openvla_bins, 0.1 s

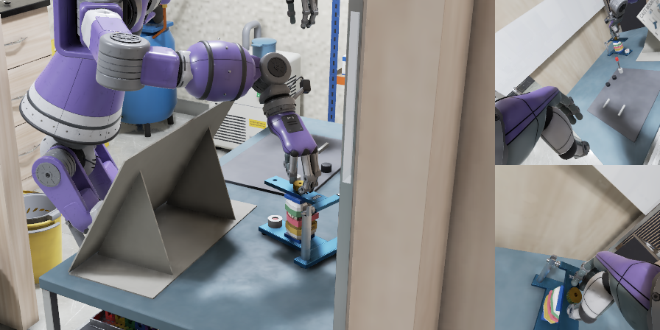R 103 34 1573, 0 92 40, 44 36 -82, 32, tips 14 24 124, 25 70 125, 6 71 125, -10 41 60. L 140 -387 2152, 0 92 40, -59 -32 74, 39, tips 15 -20 124, 24 -73 125, 7 -74 126, -10 -41 66. Base. Camera 798, 0 -92 -40

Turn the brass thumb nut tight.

128 128 128 128 128 128 88 128 128 128 128 128 128 128 128 128 128 129 129 128 128 128 128 128 128 103 128 128 128 128 128 128 128 128 128 128 128 128 128 128 128
